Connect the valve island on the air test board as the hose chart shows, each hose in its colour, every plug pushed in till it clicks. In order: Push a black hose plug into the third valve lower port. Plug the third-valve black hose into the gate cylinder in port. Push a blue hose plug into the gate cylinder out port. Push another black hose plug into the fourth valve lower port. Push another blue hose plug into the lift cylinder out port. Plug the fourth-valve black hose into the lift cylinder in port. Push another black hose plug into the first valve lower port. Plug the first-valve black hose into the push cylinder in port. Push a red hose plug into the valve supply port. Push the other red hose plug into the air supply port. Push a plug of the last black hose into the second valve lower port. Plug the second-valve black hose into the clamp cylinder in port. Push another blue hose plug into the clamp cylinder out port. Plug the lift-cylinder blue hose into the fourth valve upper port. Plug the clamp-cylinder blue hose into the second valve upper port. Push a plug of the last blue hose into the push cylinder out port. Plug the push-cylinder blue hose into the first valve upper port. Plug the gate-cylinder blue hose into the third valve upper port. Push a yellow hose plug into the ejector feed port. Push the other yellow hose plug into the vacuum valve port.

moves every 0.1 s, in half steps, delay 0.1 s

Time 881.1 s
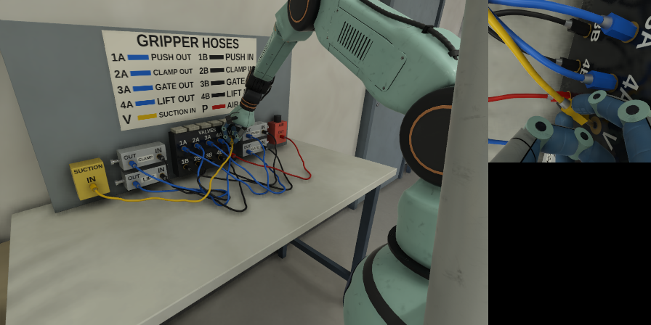C522 R489572486462590523463463585018t500527599i511505642m489500642e537473400

R506494506498478494500
R508494506499474490500
R506494504501476489500
R504494505503482491500
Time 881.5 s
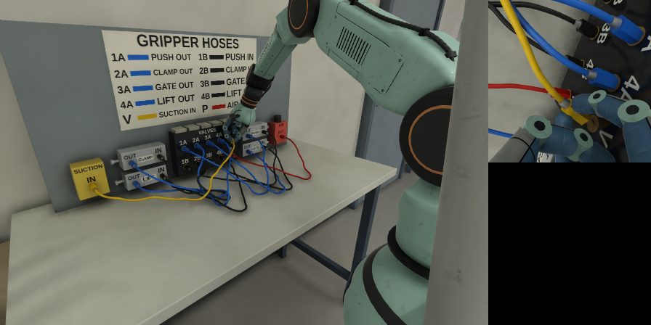C522 R490571487464592516449466579018t500527599i511504642m489500642e537477402

R504496505505484490500
R503494503504484488500
R503494503508488480500
R504492505513492477500
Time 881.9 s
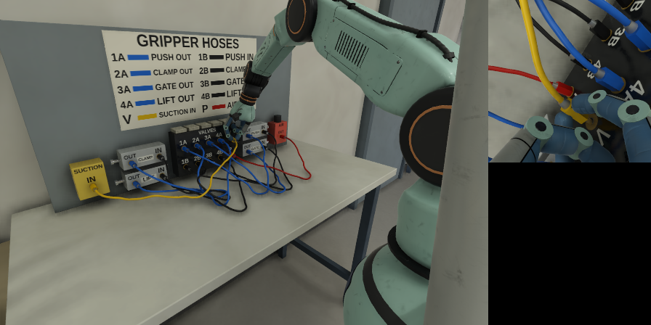C522 R491570487469594514436469570018t500527599i511505642m489500642e536478403

R501492504511496484500
hold
hold
hold
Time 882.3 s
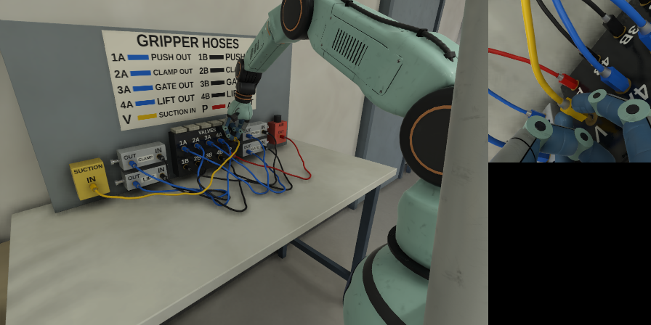C522 R492569488480596519430472566018t500527599i512504642m489500642e534477401

hold
R503500503503498503500
R504500505504496507500
R501500508504498505500
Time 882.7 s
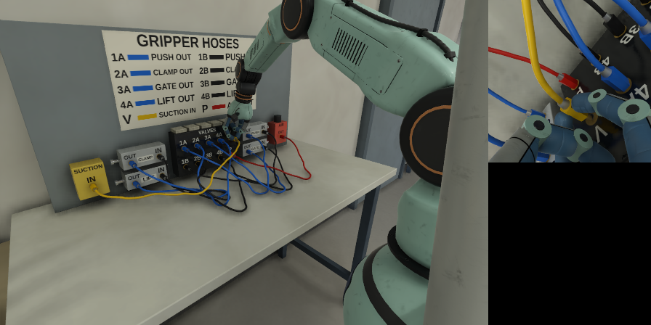C522 R492569488479596520429471565018t500527599i512504642m489500642e534477401

R495498510
R490496514
R492498513
R492498513
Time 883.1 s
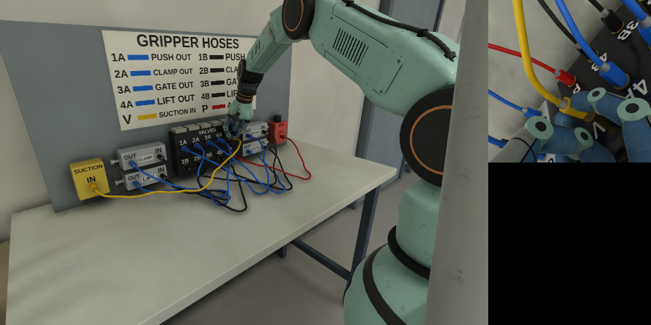C522 R491569490477595520429469564018t500527599i514502642m490499641e534477401

R491498511
R490498509
hold
R501500502
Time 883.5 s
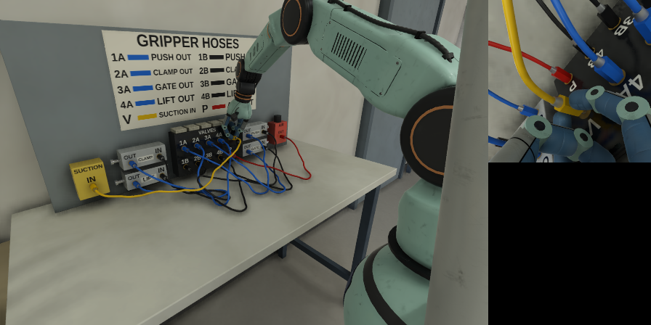C522 R490568491477595520429469564019t500527599i514500642m489497641e534480402

R503500497
R503500497
hold
hold
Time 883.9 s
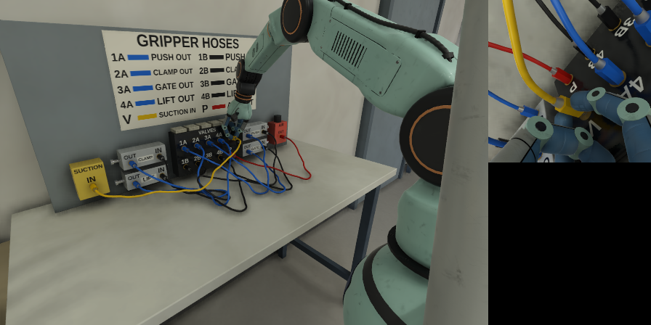C522 R490569490477595521429469564018t500527599i513502642m489500642e534478402

hold
hold
R499500504
R496502506
R494502508
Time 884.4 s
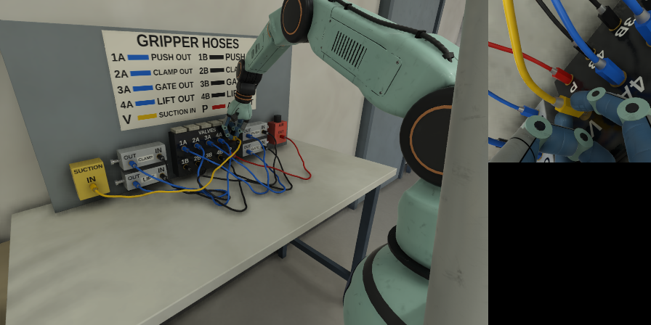C522 R490569491477595521429469564019t500527599i514502642m489500642e534479402

R492502509
R492500509
R494500508
R499500503
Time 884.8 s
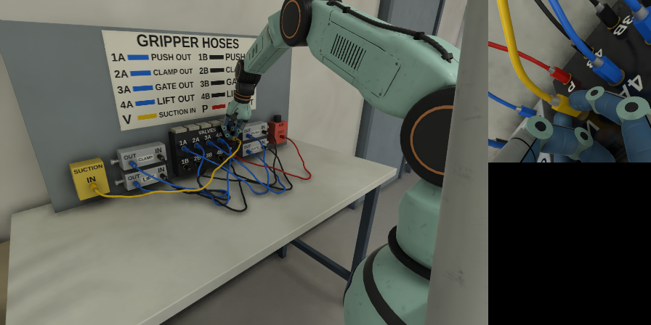C522 R490569491477595521429469564018t500527599i514500642m489498641e533480402

R502500499t500499497
R502500499
Rt500500499
Rt500501502
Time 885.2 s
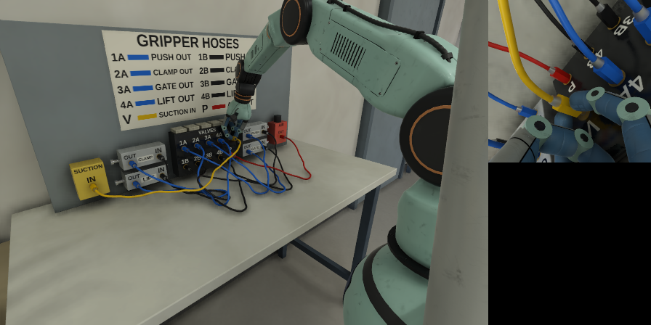C522 R490569491477595521429469564018t500526596i513501642m489499642e534479402

Rt500501503
R501500502501502502500m514501493
R500502500508508510500
R500504500514514517500
R499502503512510511500
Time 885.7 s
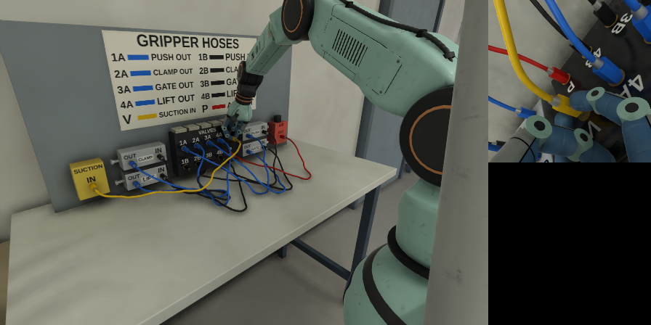C522 R490569491474593525434463565018t500527599i513501642m489499642e534477401

R496502506
R496502508
R497502509
R496500508
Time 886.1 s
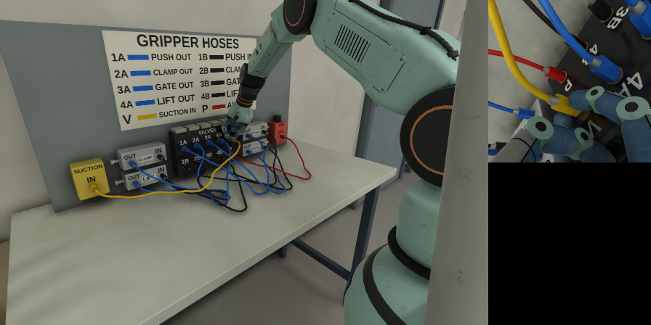C522 R490570491472591529436459566019t500527599i514500642m490498641e535475400

R494498506
hold
hold
R502498499t500500501
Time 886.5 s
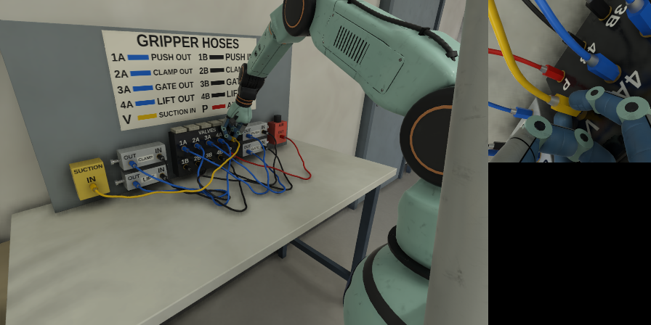C522 R489570492472591529436459566018t500528599i514500642m490498641e534476400

R505498496
R505498496
Rt500500499i487499495m514500493
Ri488498494m514499492
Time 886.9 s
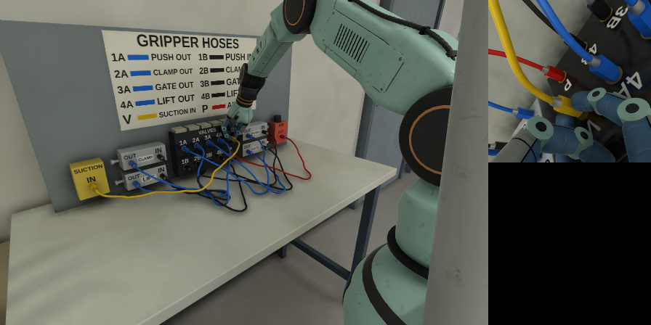C522 R489570491472591530437459566018t500527600i513503643m489501642e535475400

hold
Ri505503499m495503499
Ri506504499m494504499
Rt500500501i506504499
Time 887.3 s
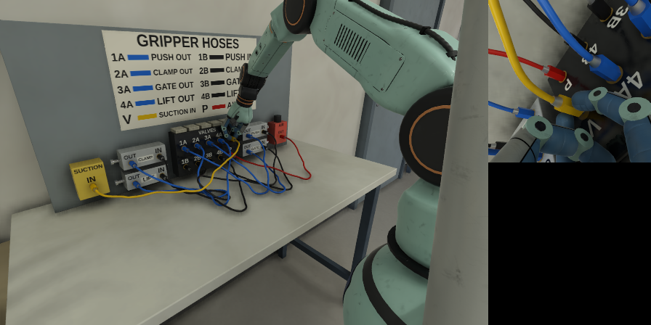C522 R490570491472591530437459566021t500527599i515504642m488502641e535474400

Ri507505500m494504499
Rt500501502i504505503m493507503
Rt500501502i500503503m496506504
Rt500501502i497502502m500504503
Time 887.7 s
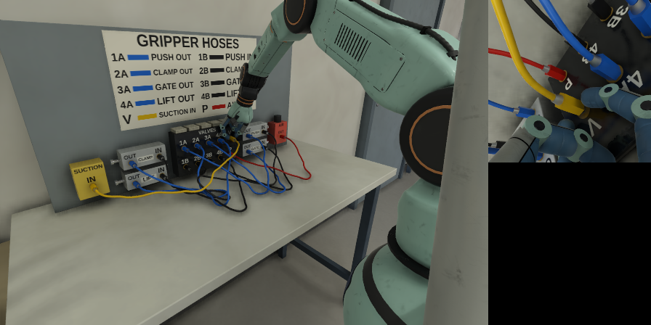C522 R490569491472591530437459566033t500528601i522510643m481508642e535474400

Ri498501502m502502502
Ri499501502m504503502
Rm506503502
Rm505504502
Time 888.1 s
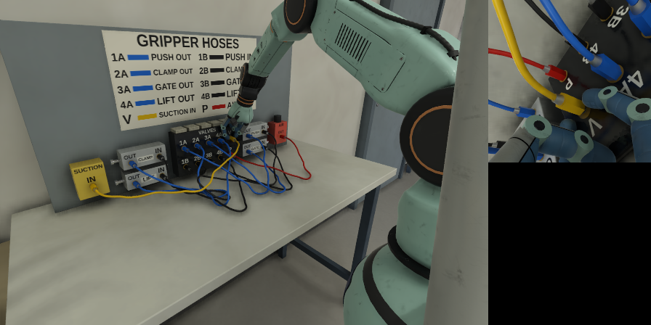C522 R490569491472591530437459566033t500529602i520511646m481509645e535474400

Rm503506502
Rm499508501
R497500499500500500500m496509500
R502500493501504502500m496508499
R508500485503506503500m495506498
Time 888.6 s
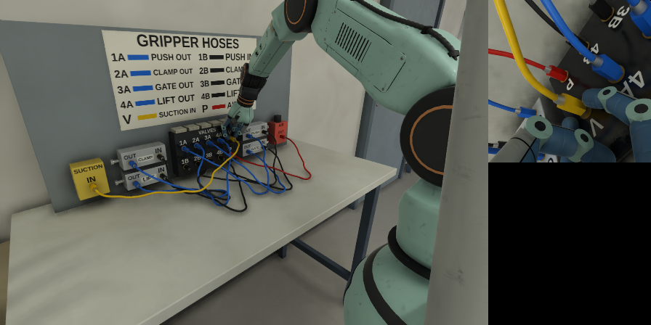C522 R490570491472591530437459566033t500529602i520511646m482511647e535474399

R512500479503506503500m495503498
R513500477503506503500m498497500
R512500477503508503500m501495501
R510502480503506501500m503496501
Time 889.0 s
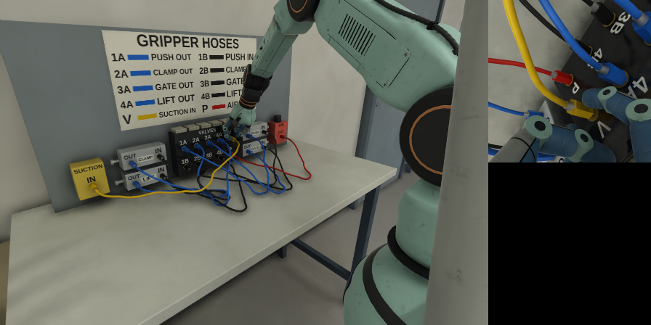C522 R492569487471590534442456568037t500529602i520511646m477516645e536468396

R504502488m503497501
R501500496500502500500
hold
hold
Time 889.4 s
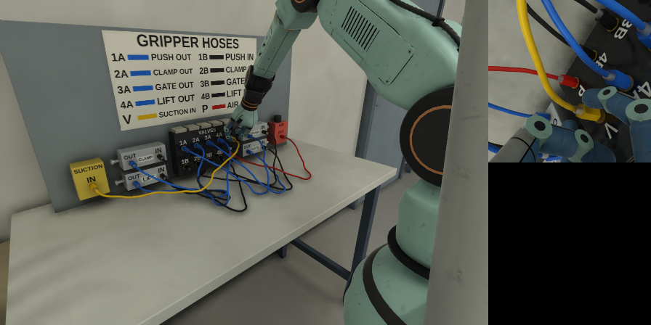C522 R494570484471589536444454569034t500529602i520511646m480512647e536466394

Ri494497501m507496500
Rm506496501
Ri494497501m506496501
Ri492496499m508496499
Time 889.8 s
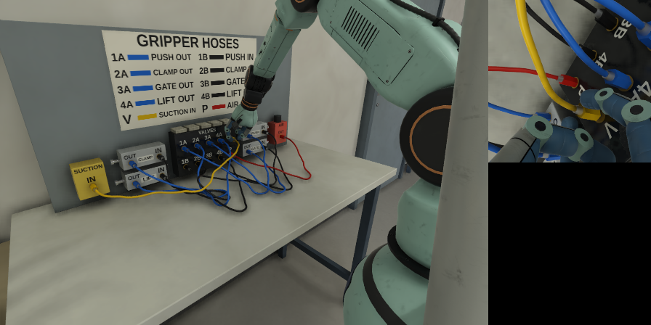C522 R494570484472589536444454569028t500529602i517510647m484509647e536466394

Ri492495498m509495497
Ri492495498m507496498
Rm505497498
Rm508496498
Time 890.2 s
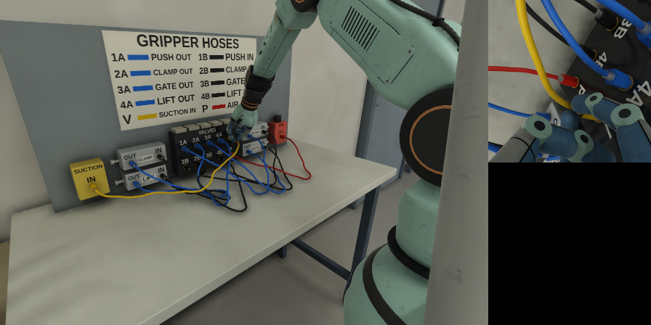C522 R494570484472589536444454569017t500529602i509505647m491505646e536466394

Rm510496496
Rm512496495
Rm513495492
Rm513496492
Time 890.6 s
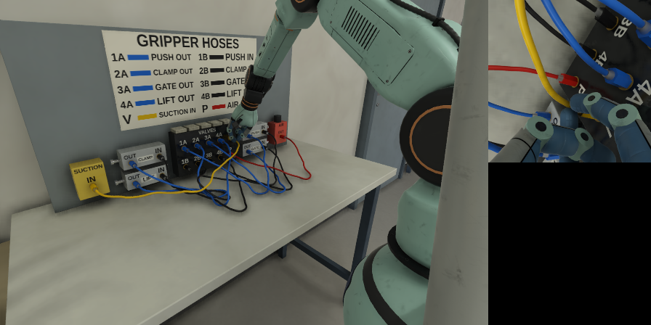C522 R494570484472589536444454569015t500529602i509504647m493503647e537466394

Rt500499497
R499500503m513497492
R497498509m512498493
R494496513i493500497m512499493
R490494514i488501495m512501493
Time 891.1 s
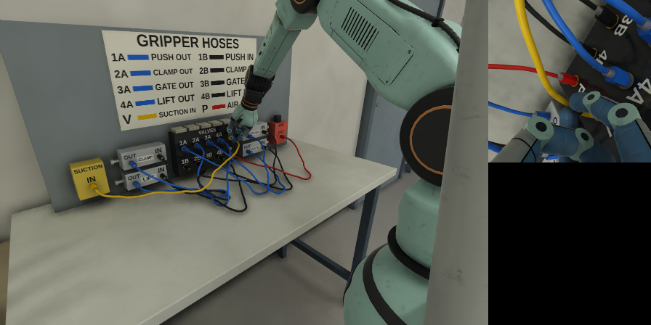C522 R494570485472589536444455570013t500528599i510502647m494501645e536466395

R488496514t500500501i484504494m512505494
R485496518i483503493m511506496
R484496522t500500502i483503493m509507498
R484496522t500500502i484504494m509508499
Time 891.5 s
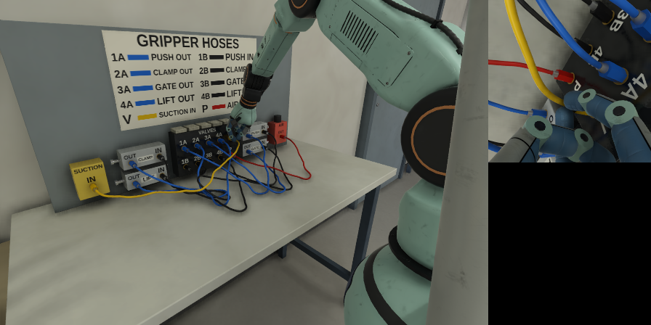C522 R492569487472589535444455570014t500528600i509496645m493498644e536468396

R487500519
R488502514
R487502511
R485498511
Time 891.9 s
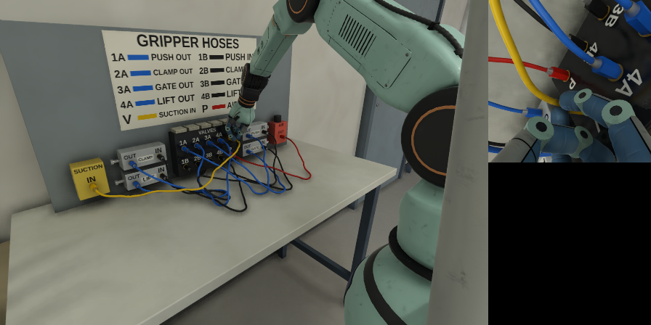C522 R491569489472590535444455570017t500528602i508493643m491494644e535470397

R487496511
R493496511t500500498i499512503m503511502
Rt500500499i501514504m503512503
Ri503515504m502512503
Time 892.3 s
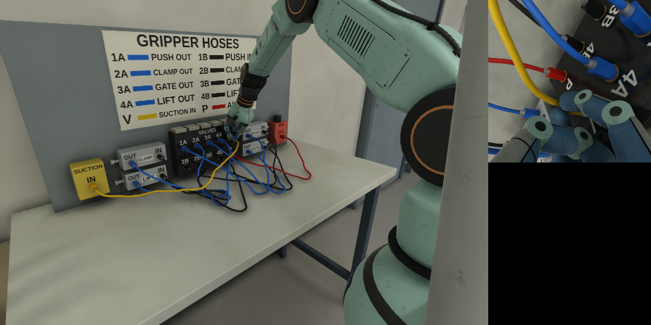C522 R490568489472590535444455570017t500528601i508494644m491494644e535470397

R492498509t500500501i504515505m501513504
Rt500500502i505516505m500513504
R492498507t500500501i505516506m499514504
R500502500
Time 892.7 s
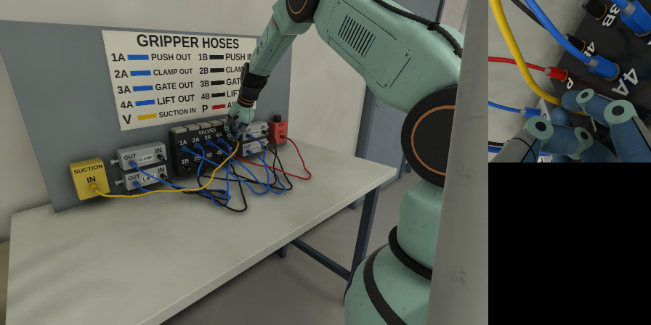C522 R491568489472590535444455570016t500528602i509495644m491495645e535470397

R508506491
R512508486
R512508486t500500498i493503498m507504498
R510506491i489498495m510500495
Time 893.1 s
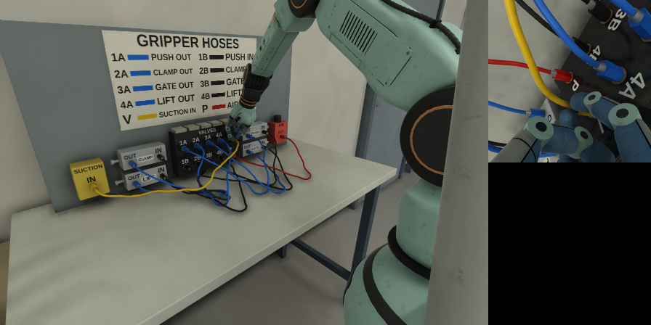C522 R492569487472589535444455570019t500528602i511507649m491505648e536467395

Rt500500499i493495496m511494493
Ri491491493m511490492
Rt500500501i490487492m510488492
Rt500500502i504499499m495501499
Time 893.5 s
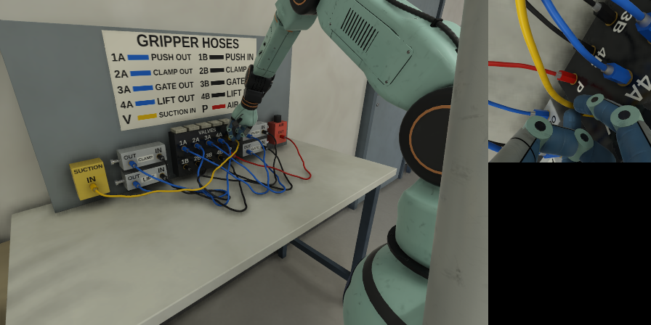C522 R494569486471589536444454569017t500528600i509507648m493506646e537466395

Rt500500501i506504500m495505500
Rt500499498i505506500m495506500
Ri507506500m492506501
Ri507504501m491505502
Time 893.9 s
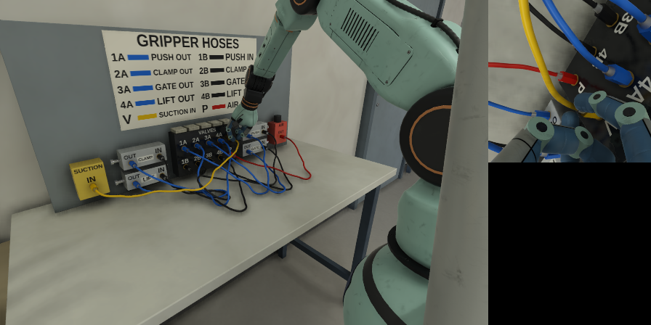C522 R494570486472589536444454569021t500528601i513508647m490507645e537466395

Ri505502500m492503501
Rm495501501
Rt500501501i501500500
hold
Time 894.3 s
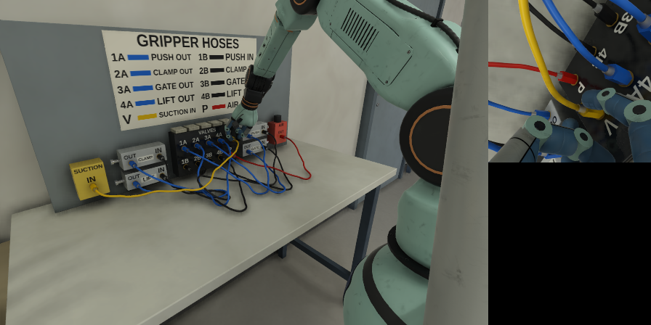C522 R494569486472589536444454570031t500527599i519512647m481511646e537466395

Rt500501501
Rt500500502
Rt500500502
hold
R499494498
R506472492
R511444484
R517418475500502500500
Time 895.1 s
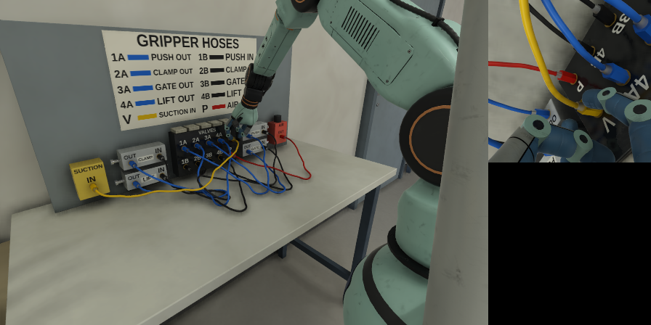C522 R494567485472589536444454569033t500528602i519512647m481511646e537465394

R519406468497502499500
R520402460494502496500
R521406449491502492500
R523424429486500490500
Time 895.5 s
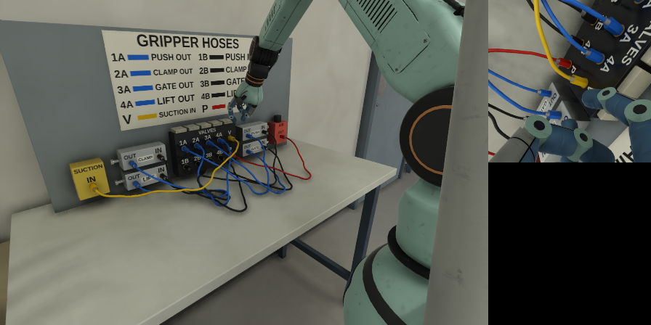C522 R498547478473590535445456571033t500528602i519512647m481511646e541452383

R523446410483500487500
R520470401480500483500
R519490397477500480500
R518500401477498482500
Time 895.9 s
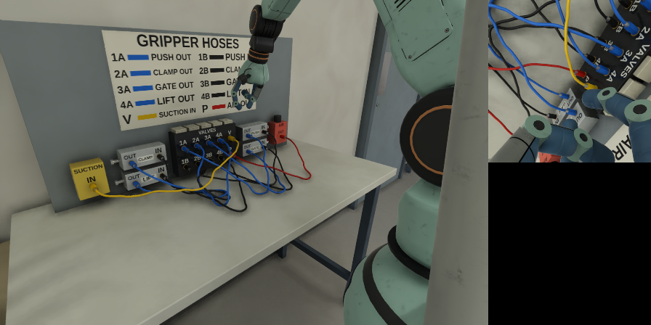C522 R503535459481595525442469575033t500528602i519512647m481511646e545441370

R517500410480496485500
R513500424488498489500
R510502440
R506502467
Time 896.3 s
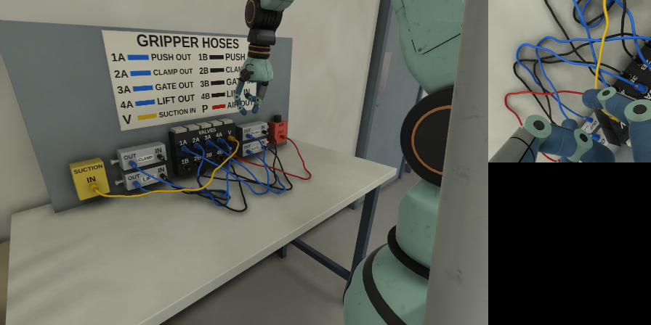C522 R506535439490599513439484577033t500528602i519512647m481511646e547436361

R501500489497498499500
hold
R499502503498500501500
hold
